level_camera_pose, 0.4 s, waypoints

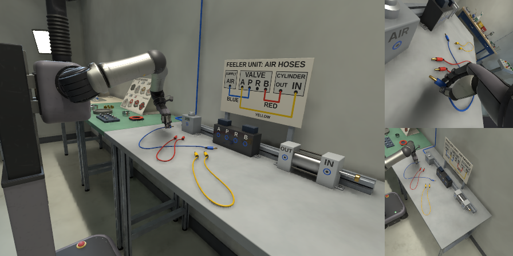R -120 267 1026, 6 100 3, 47 0 -88, 7, tips 12 29 104, 20 49 105, 4 49 105, -8 35 47. Base. Camera 319, 1 26 97, 100 -5 0
R470567507506600503547500412007t500500500i500500500m500500500r500500500 B500500500

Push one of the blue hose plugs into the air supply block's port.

R479566511506600504547500412000t502517493i498490496m501494498r500500501 B500501500
